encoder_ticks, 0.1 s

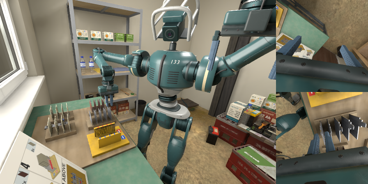R joints 115 72 -124 139 -91 77 -2, 294 -258 992, -2 2 -100, 92 -39 -2, 16. L joints -12 134 37 96 136 -101 30, 372 309 1306, 0 0 -100, 0 100 0, 110. Torso joints 452. Base. Camera 755 288 1350, -76 -54 -36, -59 80 5
3360,2870,634,3631,1009,2926,2022,16,1914,3577,2467,3138,3595,902,2388,110,452,0,0,2048

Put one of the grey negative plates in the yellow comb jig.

3290,2865,641,3628,956,2904,2038,16,1914,3577,2467,3138,3595,902,2388,110,452,0,0,2048
